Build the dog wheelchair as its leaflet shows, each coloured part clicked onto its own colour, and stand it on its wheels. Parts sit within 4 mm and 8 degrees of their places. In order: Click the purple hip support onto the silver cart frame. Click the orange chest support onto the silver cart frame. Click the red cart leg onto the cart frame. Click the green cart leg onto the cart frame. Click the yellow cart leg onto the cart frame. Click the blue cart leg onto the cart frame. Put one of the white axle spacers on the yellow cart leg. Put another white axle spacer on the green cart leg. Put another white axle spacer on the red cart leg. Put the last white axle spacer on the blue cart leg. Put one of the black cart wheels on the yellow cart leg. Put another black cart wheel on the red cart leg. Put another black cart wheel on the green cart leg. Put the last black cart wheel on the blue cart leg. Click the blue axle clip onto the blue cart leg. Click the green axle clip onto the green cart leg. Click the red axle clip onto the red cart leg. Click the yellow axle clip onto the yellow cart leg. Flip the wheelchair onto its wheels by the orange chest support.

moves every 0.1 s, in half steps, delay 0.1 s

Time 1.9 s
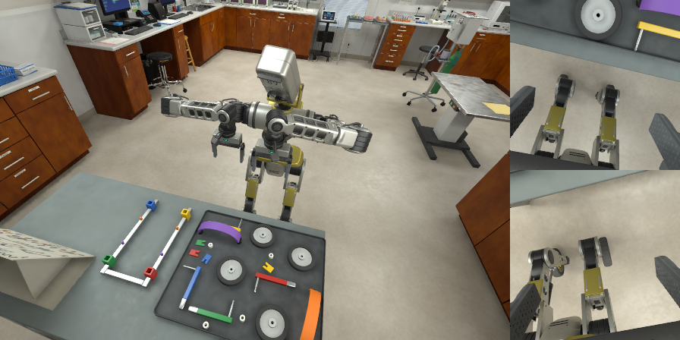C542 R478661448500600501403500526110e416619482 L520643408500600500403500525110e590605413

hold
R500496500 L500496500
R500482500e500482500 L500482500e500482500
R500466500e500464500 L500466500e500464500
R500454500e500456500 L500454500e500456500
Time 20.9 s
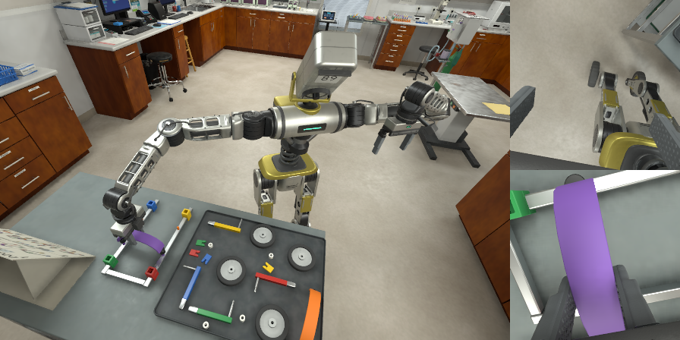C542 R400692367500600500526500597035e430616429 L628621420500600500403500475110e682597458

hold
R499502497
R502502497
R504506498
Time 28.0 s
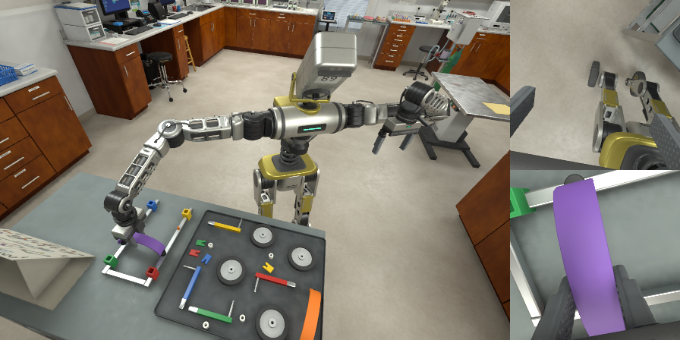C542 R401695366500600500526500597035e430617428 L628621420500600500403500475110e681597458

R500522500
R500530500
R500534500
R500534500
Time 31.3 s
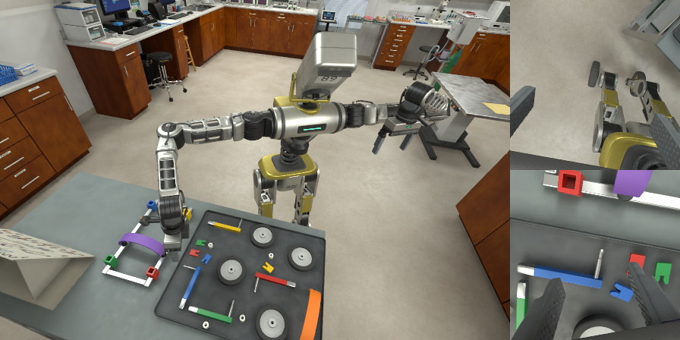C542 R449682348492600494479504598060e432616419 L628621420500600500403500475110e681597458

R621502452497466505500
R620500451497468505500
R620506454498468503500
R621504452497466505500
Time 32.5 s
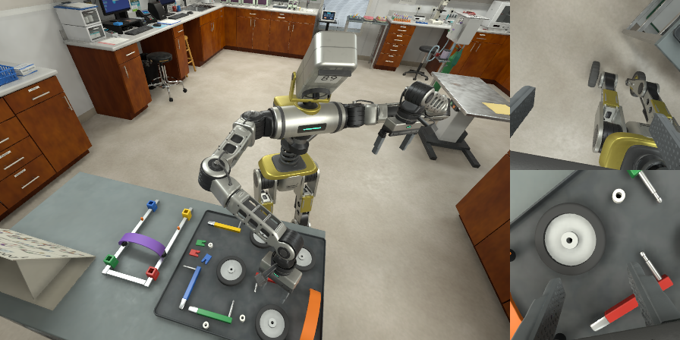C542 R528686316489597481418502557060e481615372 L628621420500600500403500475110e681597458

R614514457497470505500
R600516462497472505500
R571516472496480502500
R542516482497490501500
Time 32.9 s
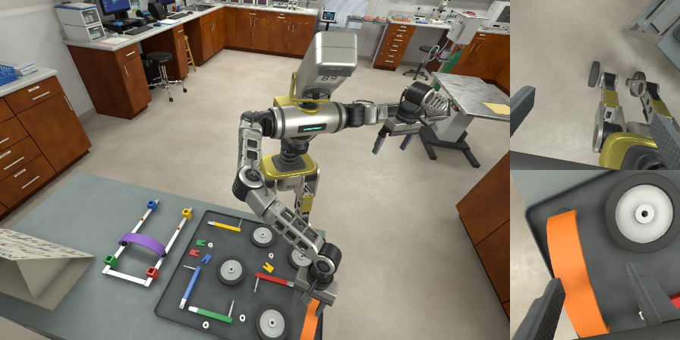C542 R550689308490597477408500540060e504620370 L628621420500600500403500475110e681597458

R517510492497496501500
R504504498500498500500
hold
hold
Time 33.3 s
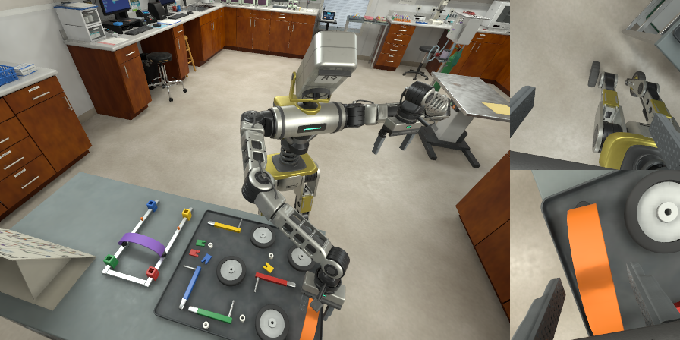C542 R552691307490597476407500538060e508621370 L628621420500600500403500475110e681597458

R500500500
hold
R500506500
R503514499497500501500
R503526499
R503534499
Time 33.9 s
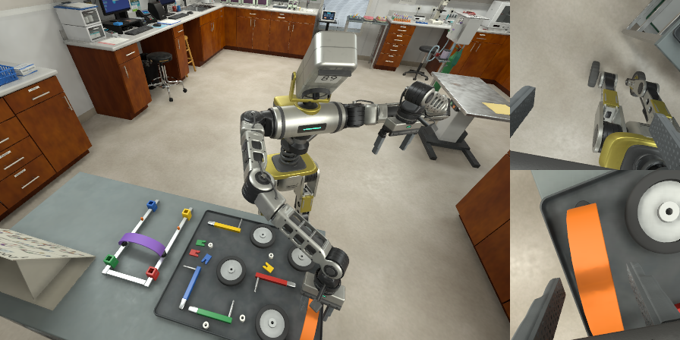C542 R552693307490596475408500538060e508623370 L628621420500600500403500475110e682597458

R500534500
R500524500
R500516500
hold
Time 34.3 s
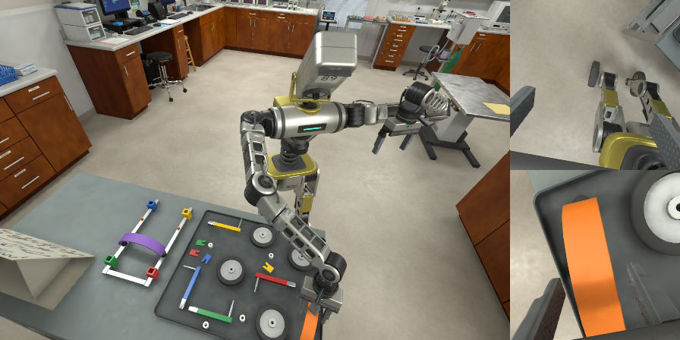C542 R552699307490596475407500538060e510626371 L628621420500600500403500475110e681597458

hold
R500498500500500500460
R500498500500500500460
R500500500500500500460
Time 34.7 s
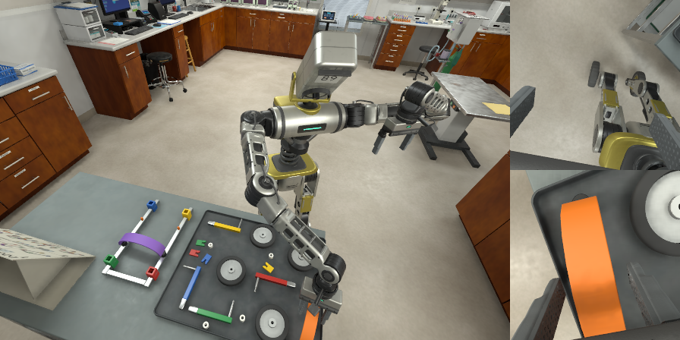C542 R552700307490596475407500538046e510626371 L628621420500600500403500475110e681597458

R500500500500500500465
hold
hold
R500486500
R496468502
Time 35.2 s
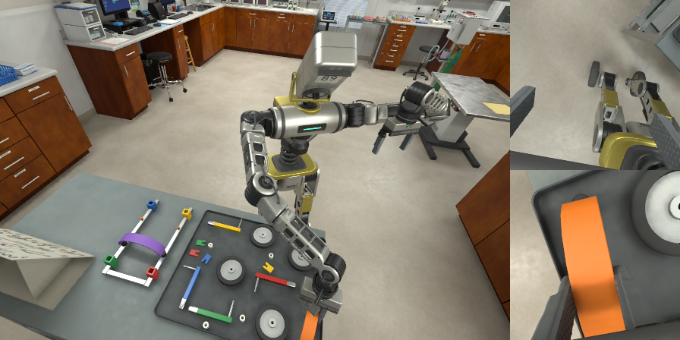C542 R552699307490596475407500538035e510625370 L628621420500600500403500475110e681597458

R481452511500506500500
R458448525501512498500
R424456544501520498500
R399468561500528500500
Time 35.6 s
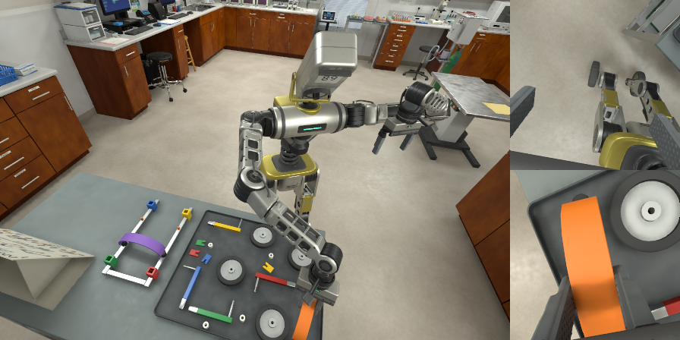C542 R543688312488596476411501546035e495618370 L628621420500600500403500475110e682597458

R386478569502532501500
R383482570502534501500
R383484570503534499500
R382484572501534498500
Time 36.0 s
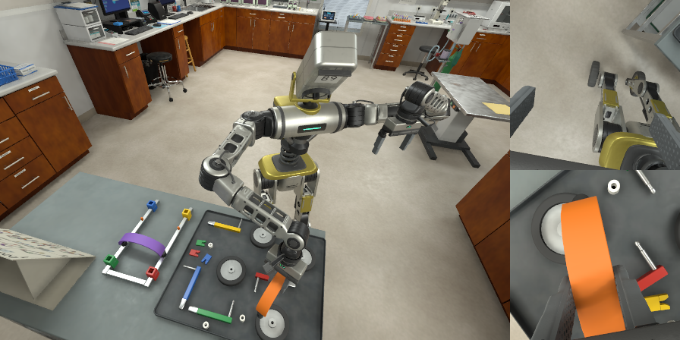C542 R518684327483596480425501566035e469613377 L628621420500600500403500475110e682597458

R382486572500534500500
R382488572502534501500
R383488570502534501500
R383488570502534501500
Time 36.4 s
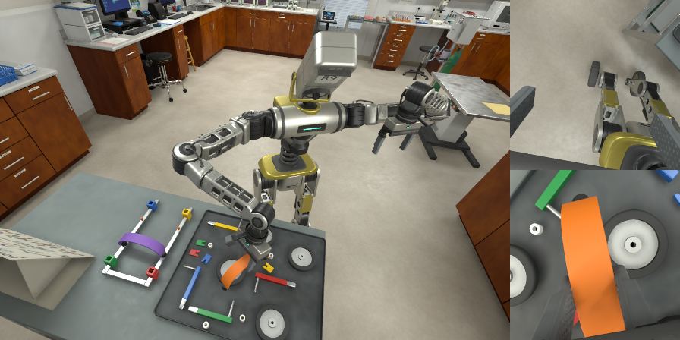C542 R493681343479596484444501583035e448612393 L628621420500600500403500475110e682597458

R382488572502534501500
R383490570500534500500
R385490571500534500500
R385490571502534501500
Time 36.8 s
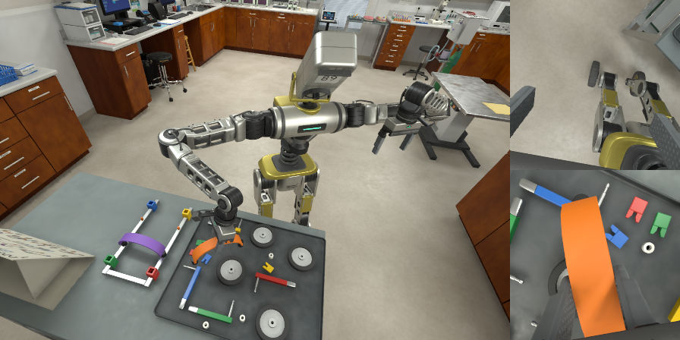C542 R468679358476597490466501594035e433615417 L628621420500600500403500475110e682597458

R385492571502532501500
R385494571500532500500e481524614
R385494571500534500500e489526612
R385494571502534501500e499524602
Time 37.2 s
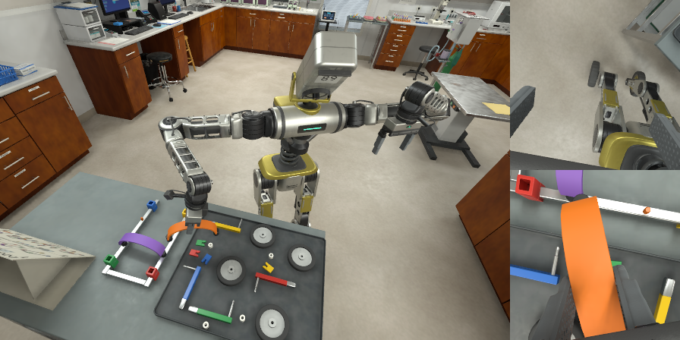C542 R443677374475597496491501600035e428619442 L628621420500600500403500475110e682597458

R385494571502534501500e505516591
R386498569499532502500e511516579
R393502567501530503500e512512563
R404504560502528501500
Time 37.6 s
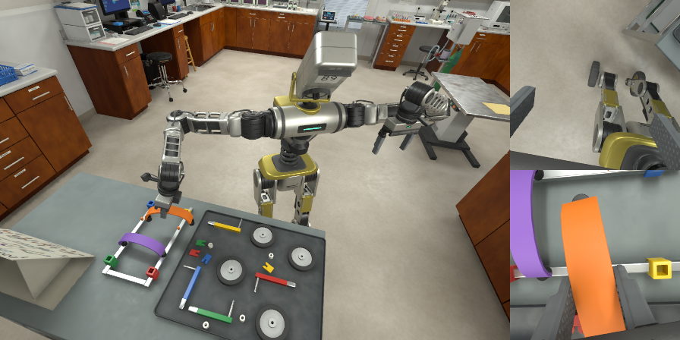C542 R418677389474597503515501599035e430623460 L628621420500600500403500475110e682597458

R430508543500520500500
R458510525500512500500
R482506510
R496502502
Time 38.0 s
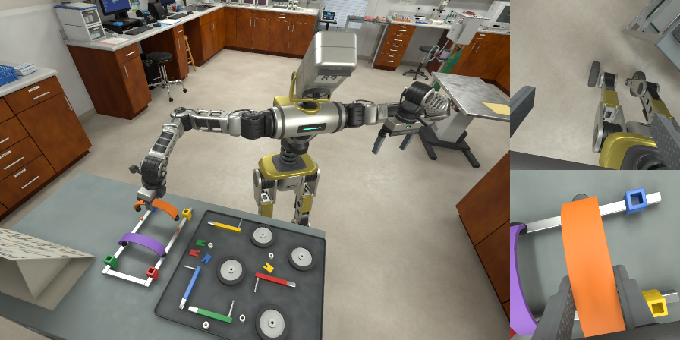C542 R408678396475597506526500597035e431623464 L628621420500600500403500475110e682597458

hold
hold
R501512498
R501526498
R499540497e500512496
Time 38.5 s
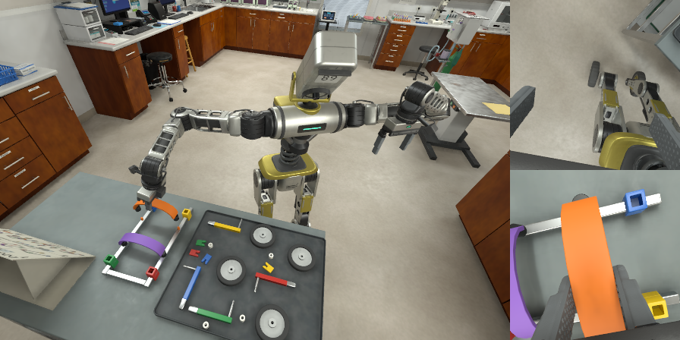C542 R408680396475597506525500597035e431623464 L628621420500600500403500475110e682597458

R499548497
R501542498
R500532500
R500522500
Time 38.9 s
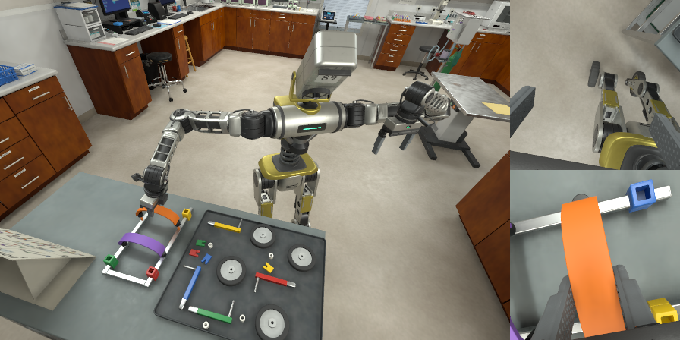C542 R408690395475597506525500597035e431624462 L628621420500600500403500475110e682597458

R500514500
R500512500
R502512501
hold
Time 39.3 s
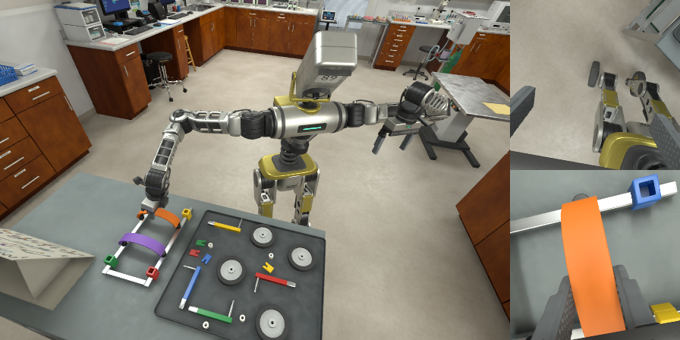C542 R408693395475597506525500597036e431624462 L628621420500600500403500475110e682597458

hold
hold
R501506498
R500516500
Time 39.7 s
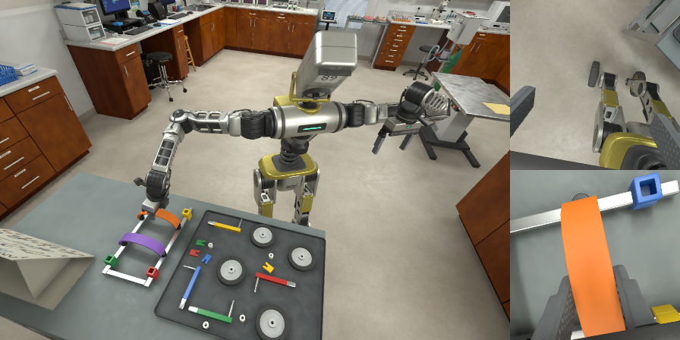C542 R408694395475597506526500597036e431624462 L628621420500600500403500475110e682597458

R500522500
R500522500e500510496
R500526500
R500532500
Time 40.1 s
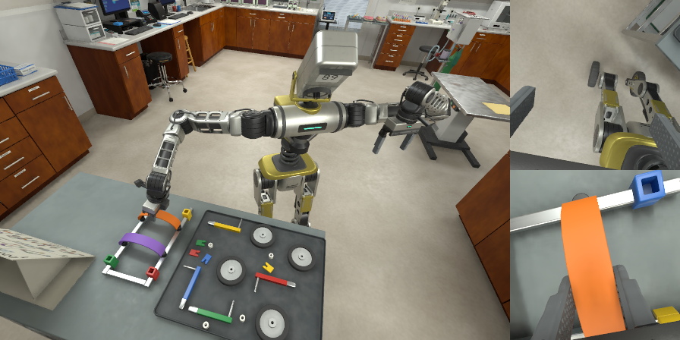C542 R408696395475597506526500597035e431625461 L629621420500600500403500475110e682597458

hold
hold
R500520500
R500510500
R500500500
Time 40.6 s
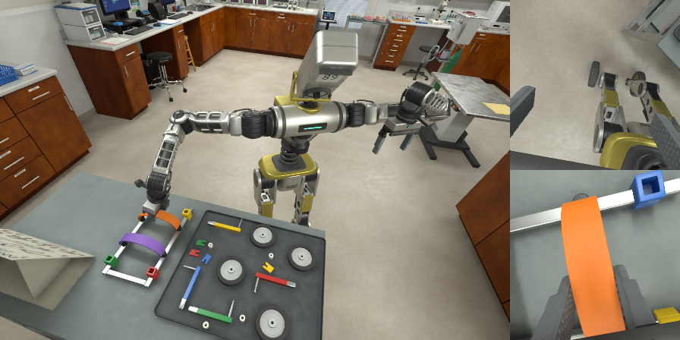C542 R408696395475597506526500597036e431625461 L629621420500600500403500475110e682597458

R500492500
hold
hold
hold
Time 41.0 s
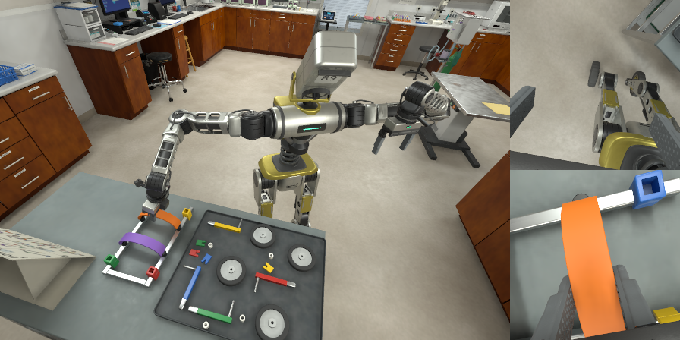C542 R408695395475597507525499597035e431624461 L628621420500600500403500475110e682597458

R501496498
R500494500
R503490507
R506486516
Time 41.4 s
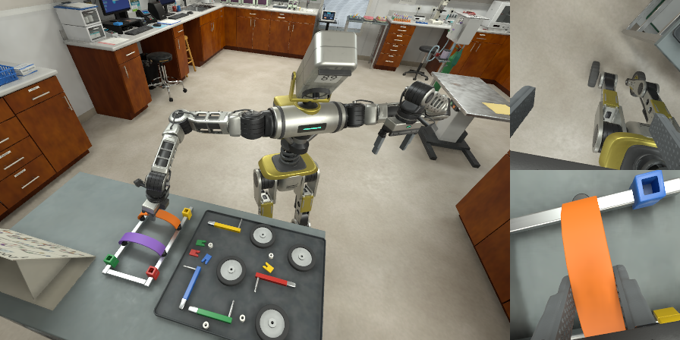C542 R408694396475597507525500597035e431624462 L628621420500600500403500475110e682597458

R511488535e512502541
R514494552e520508558
R515500557
R514506549
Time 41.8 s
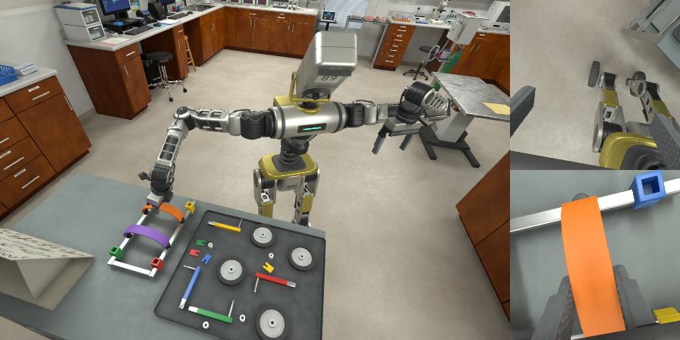C542 R411693407475597507525500597035e434625472 L628621420500600500403500475110e682597458

R509512530
R504512512
R502508501
R500502500497502501500
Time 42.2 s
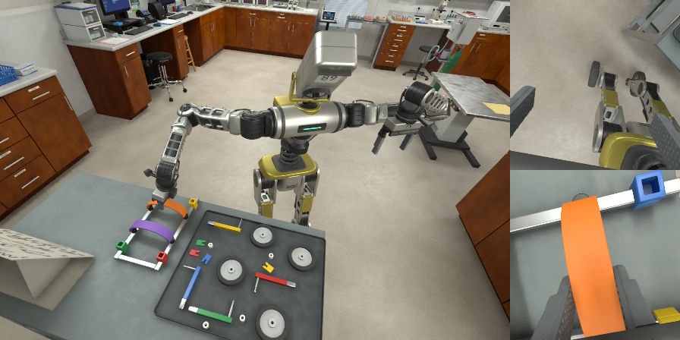C542 R412696410475597506525500597035e436624475 L628621420500600500403500475110e682597458

hold
hold
hold
R501500498500500500517
hold
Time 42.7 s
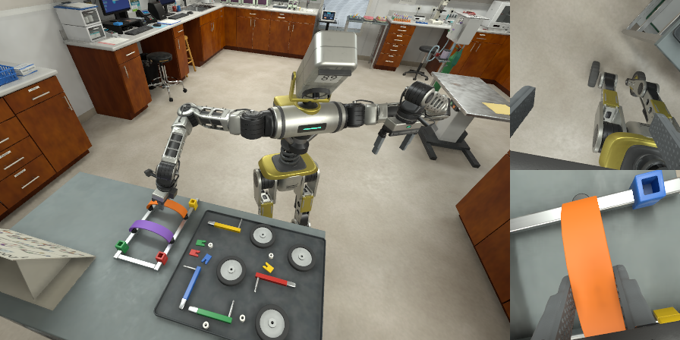C542 R412696410475597507526500597047e436624475 L628621420500600500403500475110e682597458

R500502500
hold
R499498502
R500484500
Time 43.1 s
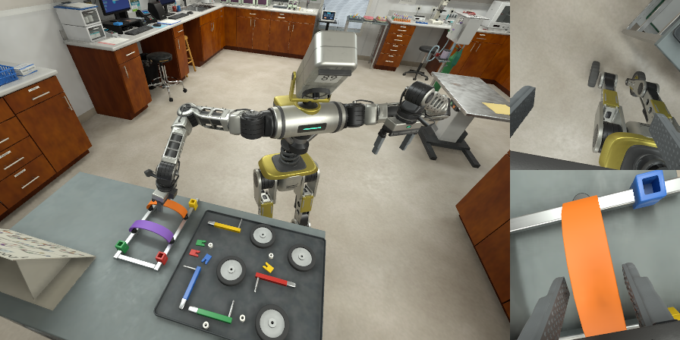C542 R412696410475597506526500597052e436624475 L628621420500600500403500475110e682597458

R504466498e503500507
R518450490498500496500
R537446479497500491486
R572474458496500481500
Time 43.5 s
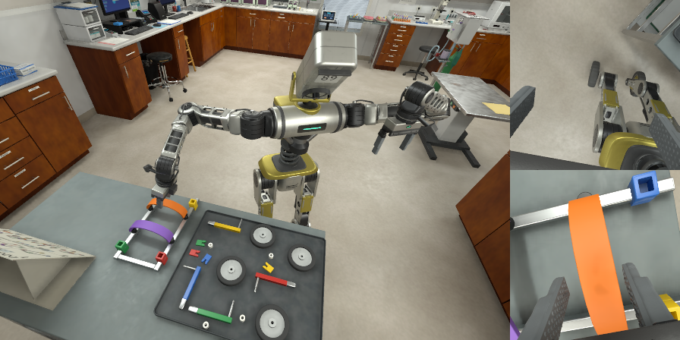C542 R416686407478597505526501597041e436623476 L628621420500600500403500475110e682597458

R604504439493500474500e484520454
R619520429492500471500e483524446
R622522429491500470500e482516439
R622520429492500469500e483512434
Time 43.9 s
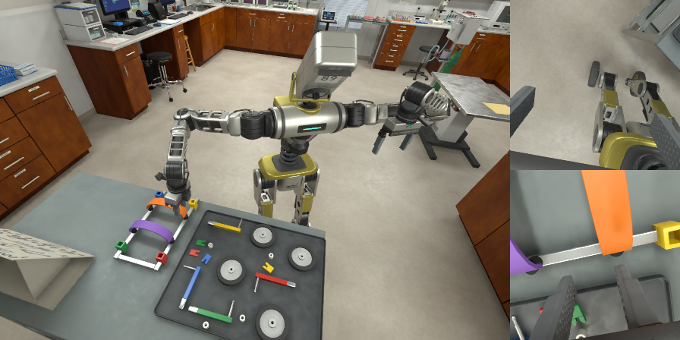C542 R440689393498600500526501597038e432627465 L628621420500600500403500475110e682597458

R621520430492500469500e486508426
R622520429492500469500e487502425
R622518429491500470500e488484416
R619514429491500470500e491456399
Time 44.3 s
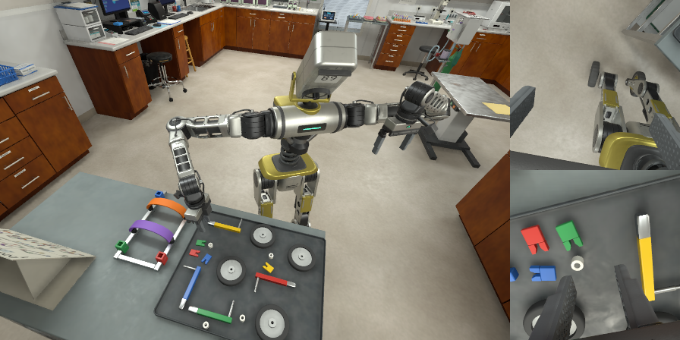C542 R467693378520598494526501596038e429626447 L628621420500600500403500475110e682597458

R619514429490500467500e498444392
R622514429490500467500e508456388
R622512429490500467500
R620510428490500467500
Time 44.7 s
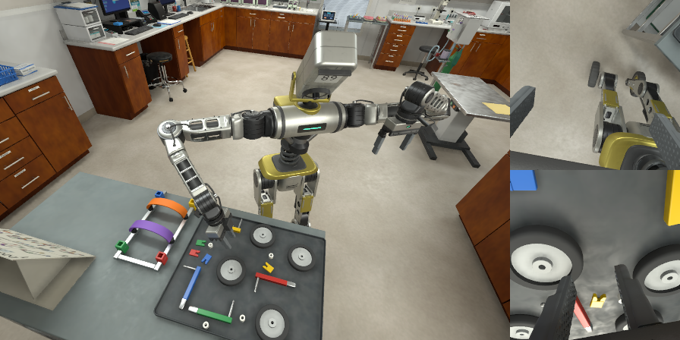C542 R493695363542590488526500596038e431617423 L628621420500600500403500475110e682597458

R620510425490500467500
R619510427490500467500e550510404
R617508426490500467500
R611510431489500469500
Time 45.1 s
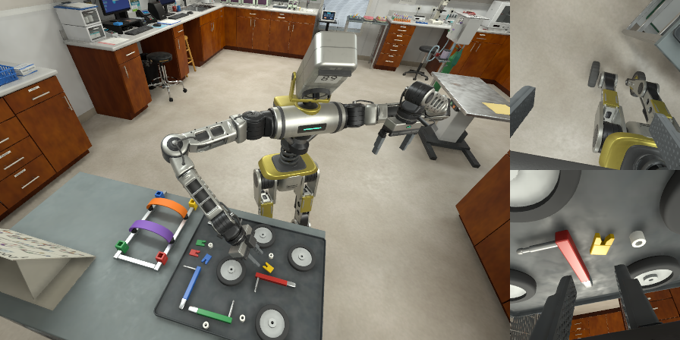C542 R519697347562576483526500597038e442618401 L628621420500600500403500475110e681597458

R599512435490502472500
R571516453492502478500
R540516471496500488500
R516510486496500495500
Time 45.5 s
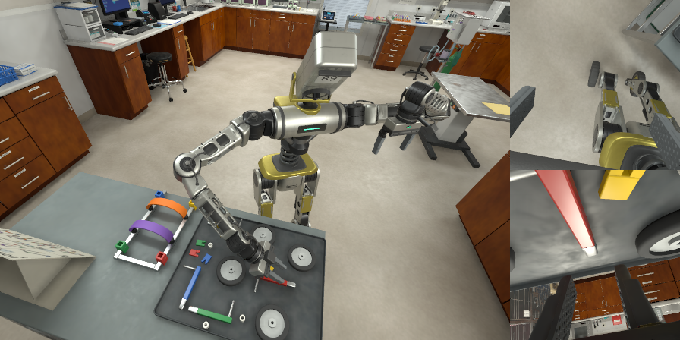C542 R535700337573565480526500597038e451627392 L628621420500600500403500475110e681597458

R503504495
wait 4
R498500499
hold
hold
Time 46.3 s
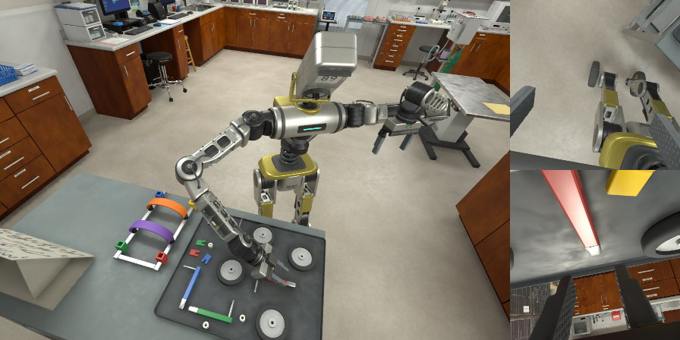C542 R535701336574564479527501596038e451628392 L628621420500600500403500475110e681597458

hold
R499514502500500500494
R500528504
R500540504
R499544502
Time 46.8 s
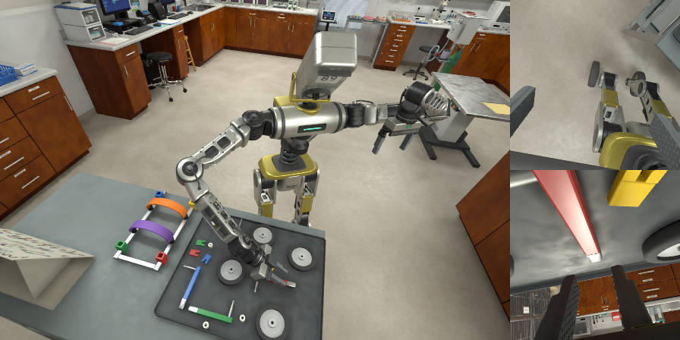C542 R535706337574564479526501596032e452632392 L628621420500600500403500475110e681597458

R501538503
R502524501
R498512499
R500504500
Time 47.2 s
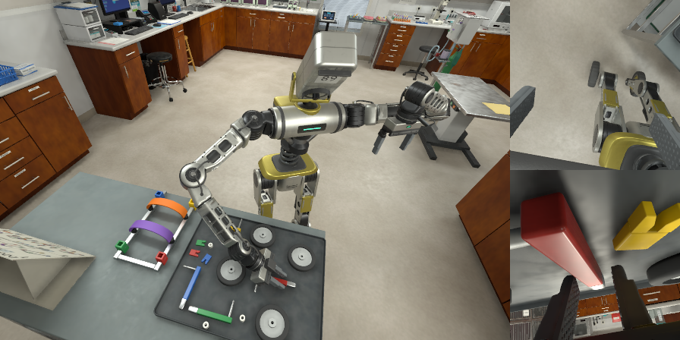C542 R535712337574564479527501596032e454636392 L628621420500600500403500475110e681597458

hold
R500500500503500499468
hold
R500500500500500500500
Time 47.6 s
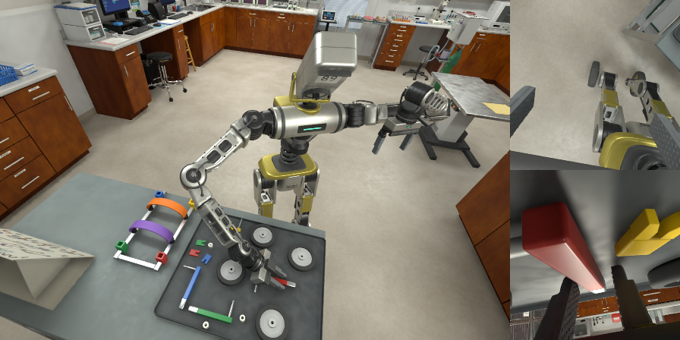C542 R535712337574564480526500596015e454636392 L628621420500600500403500475110e681597458

hold
hold
hold
R500484500
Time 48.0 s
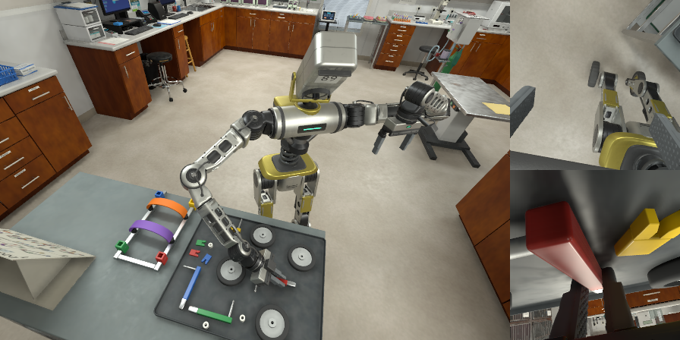C542 R535712337574564480526500596015e454636392 L628621420500600500403500475110e681597458

R496466500499500502500
R476452504495494508500
R450446511490484520500
R412454519481472533500
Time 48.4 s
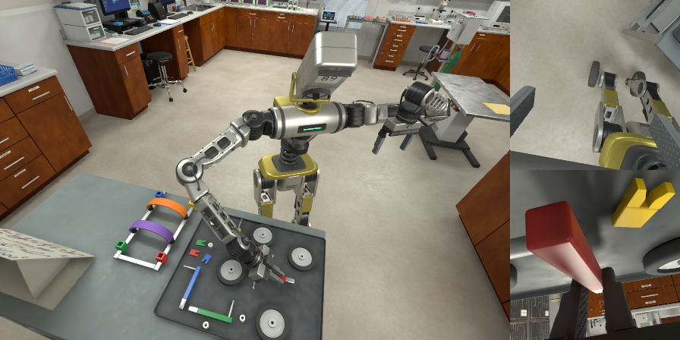C542 R530703338570569481521506598015e449627394 L628621420500600500403500475110e681597458

R378468526475462546500
R363478528472460551500
R359480526472458551500
R358482525471458553500
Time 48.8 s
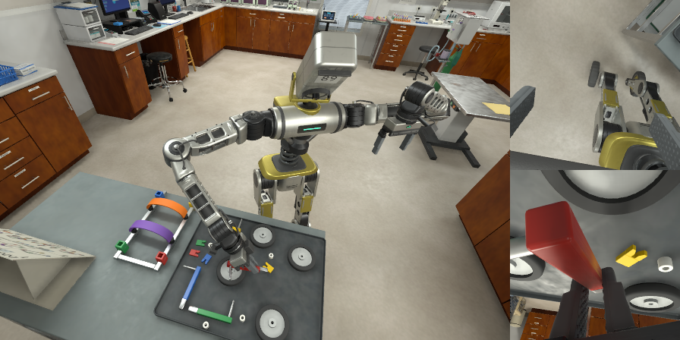C542 R502697344548586482487528595015e438618407 L628621420500600500403500475110e681597458

R358484525471458555500
R358486525471458555500
R356484524471456553500
R354484523471456553500e477502595
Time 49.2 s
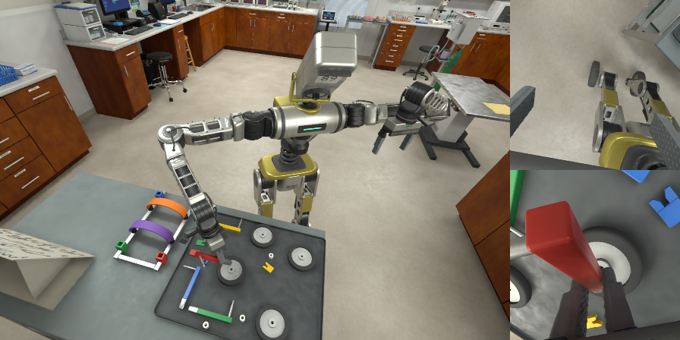C542 R471693349518594472446534577015e430616425 L628621420500600500403500475110e681597458

R357484522470458554500e486506596
R361486520470458554500e493504593
R364488519471458553500e499502587
R368492520473460549500
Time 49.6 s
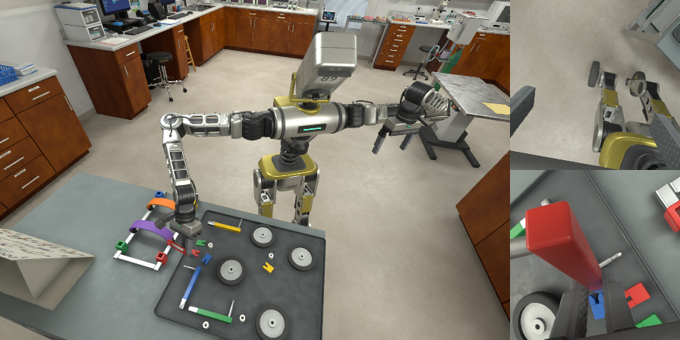C542 R440690354493588453414519548015e428617446 L628621420500600500403500475110e681597458

R381496518475464546500
R416502512481474533500
R451508506490486520500
R477508502496494509500
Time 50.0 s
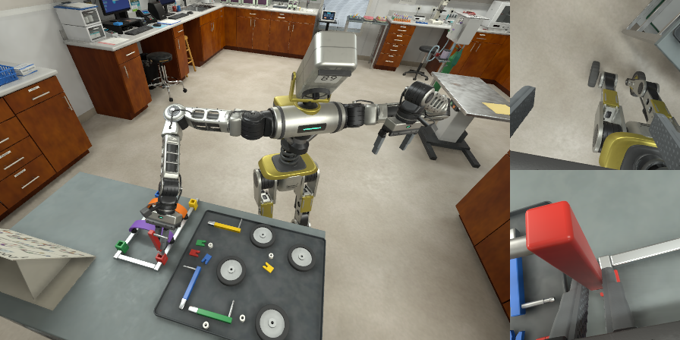C542 R421691357483577439404501528015e429615455 L628621420500600500403500475110e682597458

R494502501498498503500
hold
R500500500
hold
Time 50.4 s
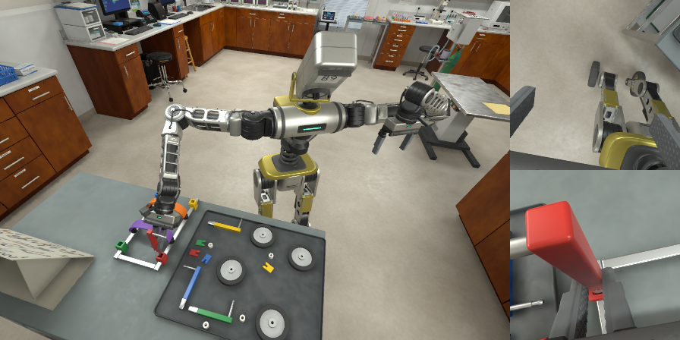C542 R420691357483576438404500527015e429615455 L628621420500600500403500475110e682597458

hold
R503504499
R506508499500502500500
R506510499
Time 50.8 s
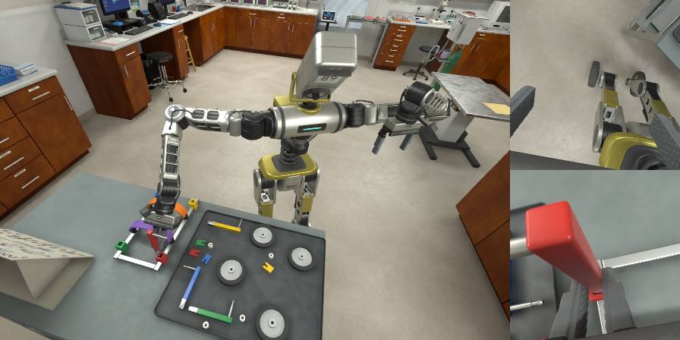C542 R421692357482576438404500527015e429616455 L628621420500600500403500475110e681597458

R503512499
R500512500
R500510500
hold
